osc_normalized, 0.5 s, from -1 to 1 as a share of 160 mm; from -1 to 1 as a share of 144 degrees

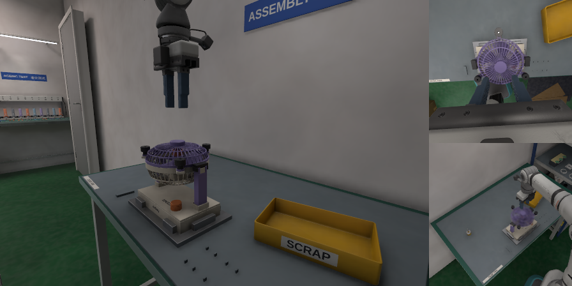R 467 -254 272, -1 0 -100, -23 -97 0, 42. Base. Camera 98 -593 275, 83 53 -19, 54 -84 1

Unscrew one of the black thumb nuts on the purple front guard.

[0.499, -0.148, -0.307, 0.000, 0.002, -0.212, 0.45, 0.000, 0.000, 0.000]
